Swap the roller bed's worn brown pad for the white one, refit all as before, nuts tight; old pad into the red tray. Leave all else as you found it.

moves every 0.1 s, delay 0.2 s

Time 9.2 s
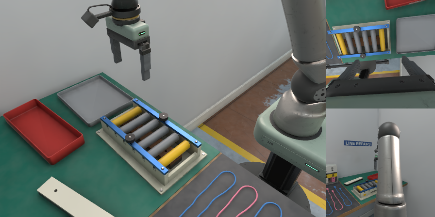C540 R478587395500600500432500573110e568523404

hold
R503500497
R507499492500500500460
R516498482500500500460
R525498472500500500460
R532496463500500500464
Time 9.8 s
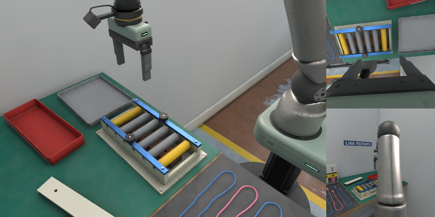C540 R482586391500600500432500573070e571521403

R537495457
R540495455
R540495455
R537496458
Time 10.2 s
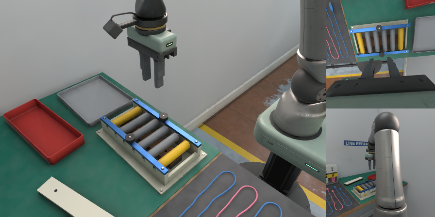C540 R498584372500600500432500573034e583517400

R533497462
R526498471
R517498481
R508499491
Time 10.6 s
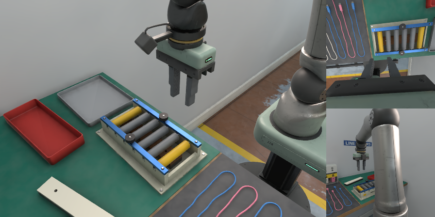C540 R512583356500600500432500573034e591515398

R502500497
R500500499
hold
R500500500
R500498501
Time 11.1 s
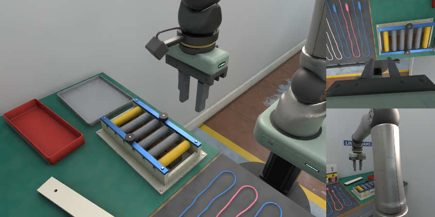C540 R514583353500600500432500573034e592515398

R500492501e500492501
R500484500e500483501
R500478500e500479500
R500475500e500479500
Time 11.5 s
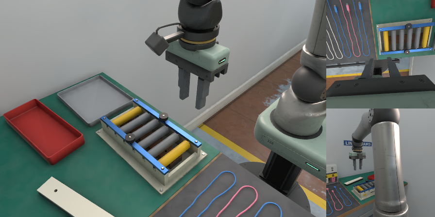C540 R514579353500600500432500573034e592511398

R500476500e500479500
R500478500e500479500
R500480500e500480500
R500481500e500480500
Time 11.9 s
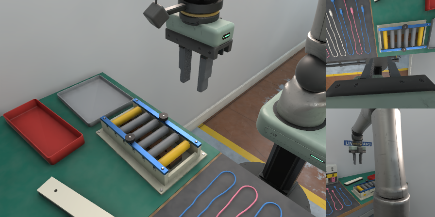C540 R514568353500600500432500573034e592502398

R500481500e500480500
R500482500e500480500
R500487500e499481500
Re499489500
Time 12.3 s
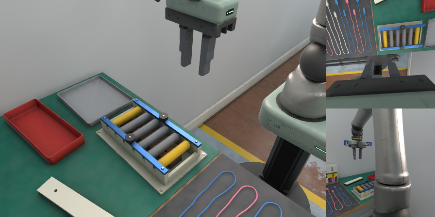C540 R514559353500600500432500573034e592493398

hold
hold
hold
hold
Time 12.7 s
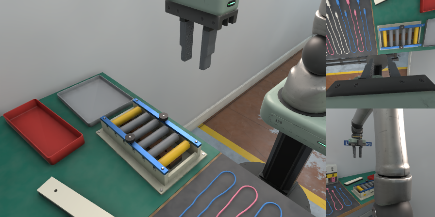C540 R514558353500600500432500573034e592490398

B500499500
B500493500
B500482500
B500468500
B501456500
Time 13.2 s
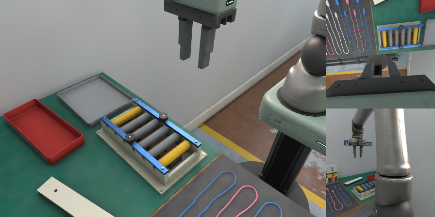C540 R512558355500600500432500573034e590490401

B501448500
B500442499
B501440499
B501440500
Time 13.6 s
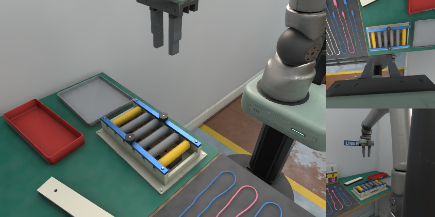C540 R497558372500600500432500573034e574490417

B500444500
B501450500
B501459500
B500471500
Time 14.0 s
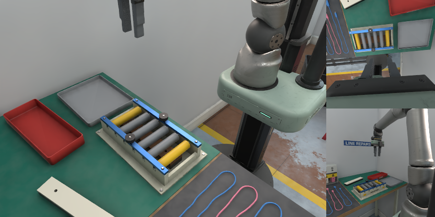C540 R479558390500600500432500574034e557490436

B500484499
hold
hold
R504503498500514500500 B500500500
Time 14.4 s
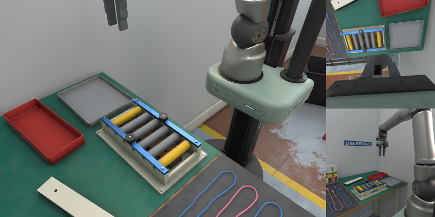C540 R473558397500600500432500574034e551490442

R507507497500529500500
R511512495500541500500
R515518493500551500500
R515526493500556500500
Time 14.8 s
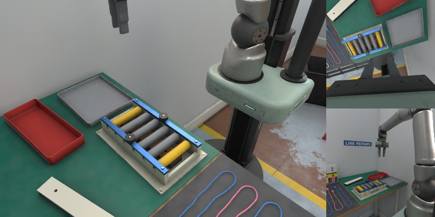C540 R477562395500600500476500597034e553490442

R514532494500556500500
R515536493500556500500
R515539493500556500500
R515540493500556500500
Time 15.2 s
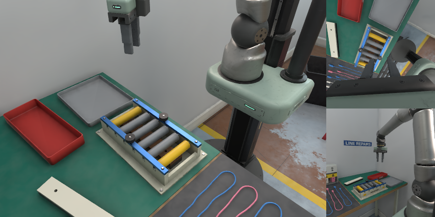C540 R483575392500600500549500587034e554490441

R515540493500557500500
R515539493500557500500
R514539494500556500500
R514537494500556500500
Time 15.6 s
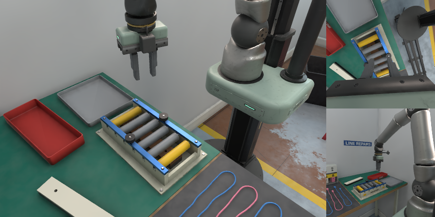C540 R489593389500600500598500519034e551490437

R514532493500553501500
R510520495500537501500
R505509498499520500500
R503504499499512500500
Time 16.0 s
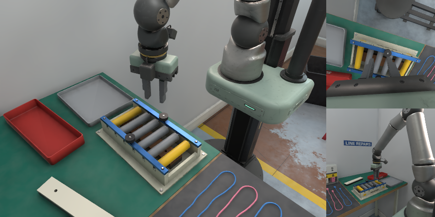C540 R495607386500600501586501448034e549492432

R503503499500510500500
R504504499500510500500
R503504499500511500500e508501488
R502504499500511500500e514502480
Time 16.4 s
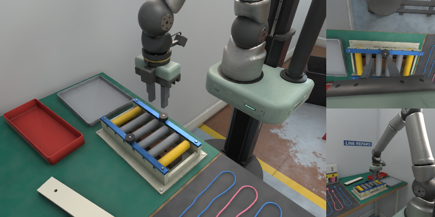C540 R496608386500600500575500434034e549492432

R503504497500510500500e516503479
R503503499500510500500e515503480
R503503499500511500500e515504480
R503504499500514500500e519506475
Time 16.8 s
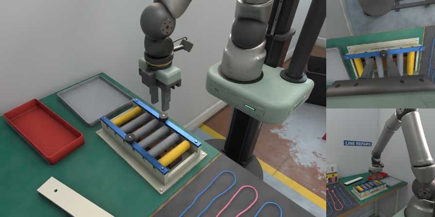C540 R497610385500600500563500422034e555493423

R504505498501517500500e525510468
R506504497501519500500e529514463
R504503498500515500500e525513470
R501501499500507501500e512507486
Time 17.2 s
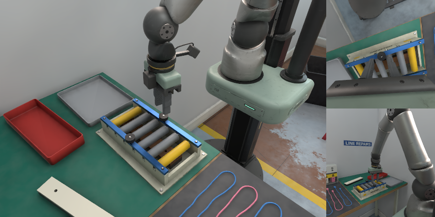C540 R499612384501600500542500409034e566497409

hold
R500500501500500500500
hold
R500505500e500504493
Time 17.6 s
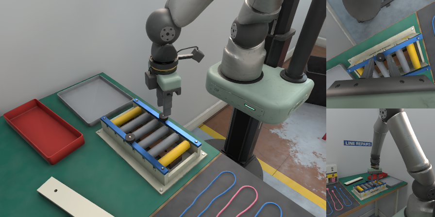C540 R500612384500600500536500407034e569499406

R499515500e500510483
R499520500e500513478
R500517500e502513479
R500511500e502510485
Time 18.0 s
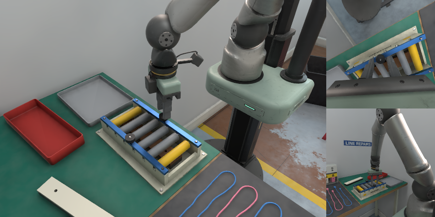C540 R499618384500600500536500407034e569503400

R500505500e501505493
R500501501500500500466
hold
hold
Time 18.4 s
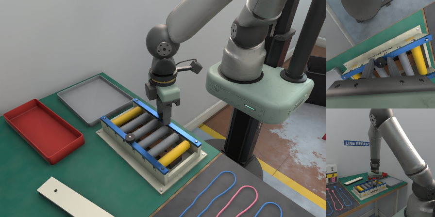C540 R500621384500600500536500407024e569505395

hold
R500500500500487500500
R500500500500463500500
R500500500500447500500
R500500499500442500500
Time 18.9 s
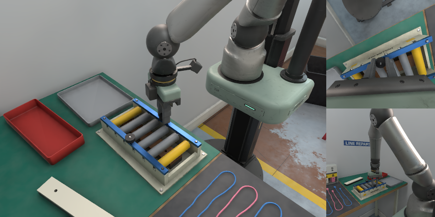C540 R499621384500600500559500419024e567503398

R500500499500442500500
R500500499500442500500
R500500499500442500500
R501500499500442499500
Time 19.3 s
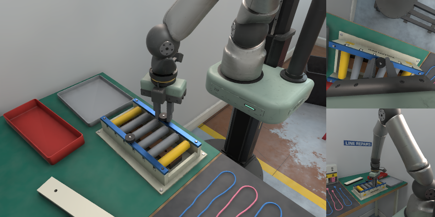C540 R499621384500600500600500496024e560499407

R501500499500442499500
R501500499500442499500
R501500499500442499500
R501500499500442499500
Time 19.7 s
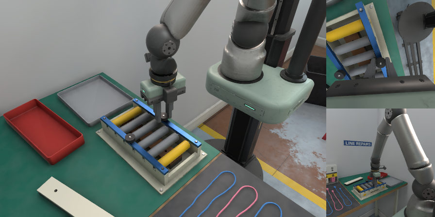C540 R499621384500600500566500575024e555497413

R501500500500442500500
R502500500500442500500
R502500500500442500500
R502500500500442500500
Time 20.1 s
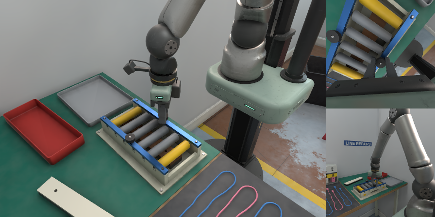C540 R499621384500600500493500600024e551495418

R501500500501442500500
R501500500500442500500e496500505
R501500501500442500500
R501500501500442500500
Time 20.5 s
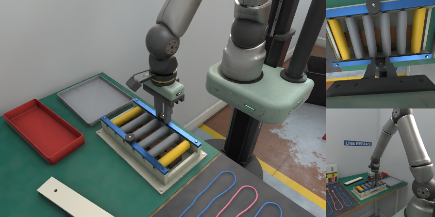C540 R499621384500600500412500547024e548495422

R501500501500442500500
R501500501500442500500
R501500501500442500500
R500500501500442500500
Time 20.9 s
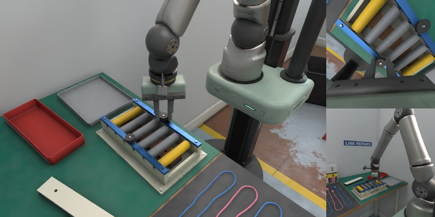C540 R499621384500600500404500471024e545495425

R500500501500442500500
R500500500500442500500
R500500500500442500500
R500500500500442500500
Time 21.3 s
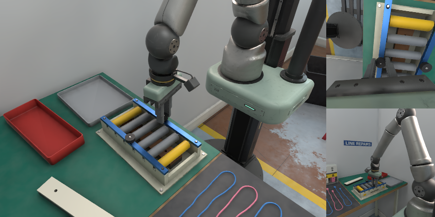C540 R500620384500600500463500407024e542495428

R500500500500448500500
R500500500500460500500
R500500500500467500500
R500500500500470500500
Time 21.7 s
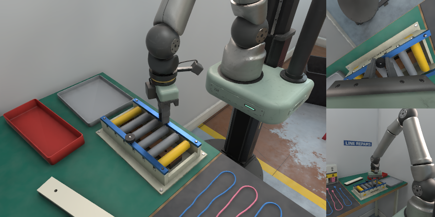C540 R500620384500600500542500409024e539495431

R500500499499479500500
Re496500504
hold
R500500499500500500500
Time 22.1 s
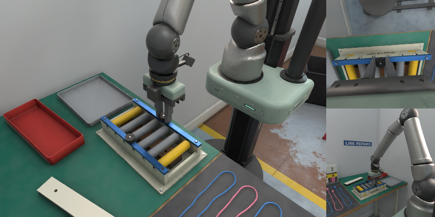C540 R499620384500600500572500431024e537495433

hold
R500500500
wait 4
R500500500500500500510
R500500500500500500508
hold
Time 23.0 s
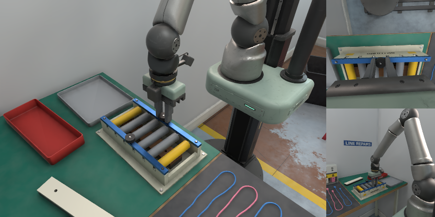C540 R499620384500600500573500431024e537495433

hold
R500500500500514500500e498500502
R500500500500537500500
R500500500500553500500
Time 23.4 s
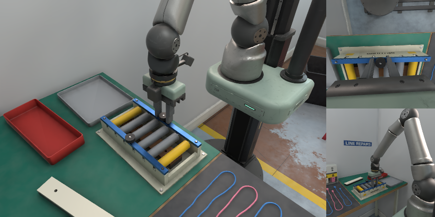C540 R500620384500600500571500429032e537495433

R500500499500558500500
R500500499500558500500
R500500500500558500500
R500500500500558500500
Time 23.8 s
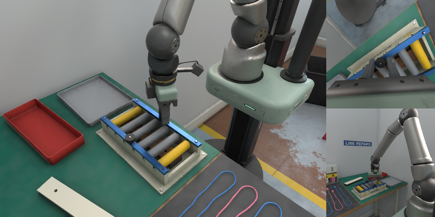C540 R499620384500600500499500400032e539495430

R500500500500558500500
R500500500500558500500
R500500500500558500500
R500500500501558500500
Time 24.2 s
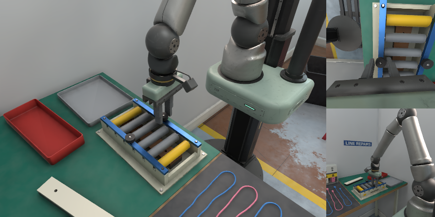C540 R499620384500600500421500439032e543495427

R500500500501558500500
R500500500500558500500
R500500500500558500500
R500500500500558500500
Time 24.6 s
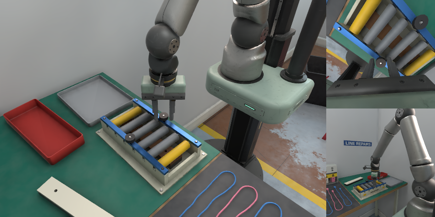C540 R499620384500600500403500524032e545495424

R500500500500558500500
R500500500500558500500
R500500500500558500500
R500500500500558500500
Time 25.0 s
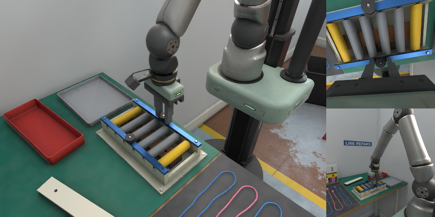C540 R499620384500600500458500591032e548495421

R500500500500558500500
R500500500500558500500
R500500500500558500500
R500500500500558500500
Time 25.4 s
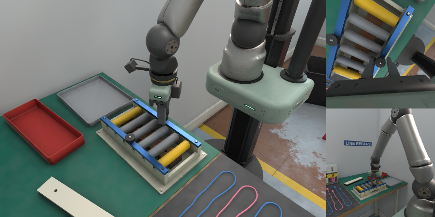C540 R499620384500600500545500589032e551496418

R500500500500558500500e511503487
R500500500500558500500
R501500500500558500500
R500500500500558500500
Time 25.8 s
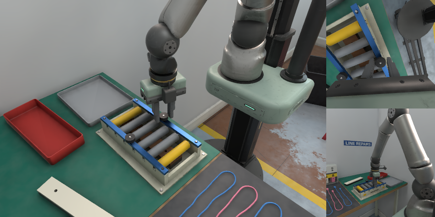C540 R499620384500600500598500521032e556497412

R500500500500558500500e515508482
R500500500500545500500
R500500500500520500500
R500500500500505500468
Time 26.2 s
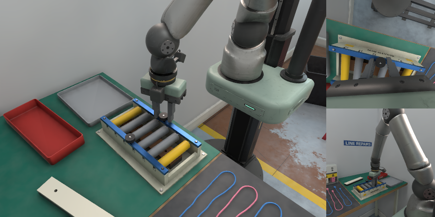C540 R499620384500600500579500439032e561499406

hold
R500500500
hold
R500500500500486500500
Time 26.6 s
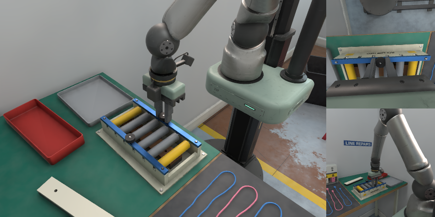C540 R499620384500600500572500430024e562499405

R500500500500462500500
R500500500500446500500
R500500500500442500500
R500500500500442500500
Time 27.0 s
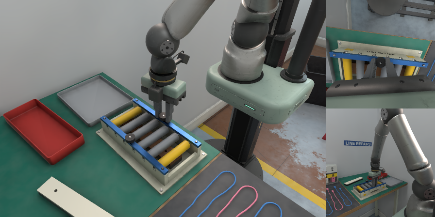C540 R499620384500600500593500463024e558498409

R501500500500442500500
R501500500500442500500
R501500500500442500500
R501500500500442500500
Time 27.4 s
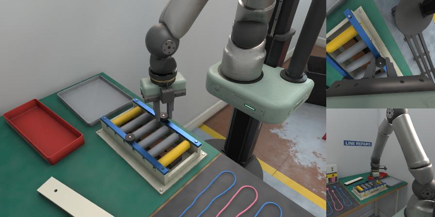C540 R499620384500600500587500549024e554496415

R501500500500442500500
R501500500500442500500
R501500500500442500500
R501500500500442500500
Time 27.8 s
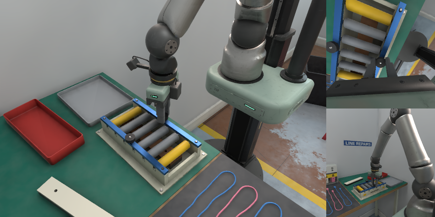C540 R499620384500600500516500599024e550495419

R501500500500442500500
R501500500500442499500
R501500500500442499500
R501500500500442499500
